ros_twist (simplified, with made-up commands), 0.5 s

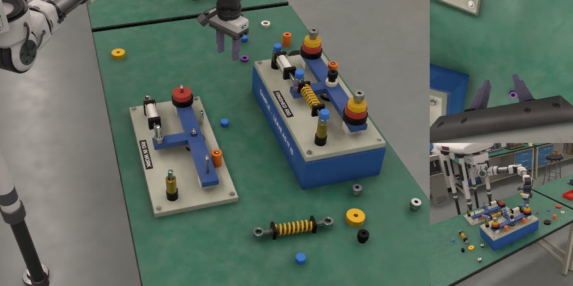R 823 -40 884, -1 -1 -100, -28 96 0, 48. Base. Camera 87 -1273 1837, 36 64 -67, 87 -49 -1

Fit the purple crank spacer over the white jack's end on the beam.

twist: {linear: {x: 0.143, y: 0.075, z: -0.073}, angular: {x: 0.01, y: -0.01, z: 0.40}}
gripper: {position: 0.048}
cmd_vel: {linear: {x: 0.000, y: 0.000}, angular: {z: 0.000}}
